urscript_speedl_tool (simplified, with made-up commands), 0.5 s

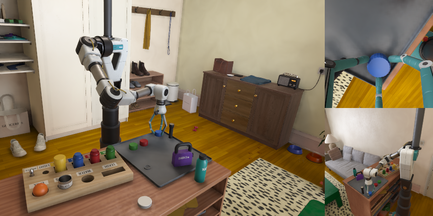R 29 711 1439, 1 100 1, -67 0 75, 50, tips 0 -31 200, 26 15 200, -28 16 200. Base. Camera 738, 3 35 94, 100 -8 0

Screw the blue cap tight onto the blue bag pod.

speedl(in_tool([0.010, -0.001, -0.035, 0.00, 0.00, 0.00]), a=5)
rq_move(209)
set_thumb([0.000, 0.034, -0.010])
set_index([-0.044, -0.026, -0.016])
set_middle([0.043, -0.027, -0.014])
set_base([0.000, 0.000, 0.000])
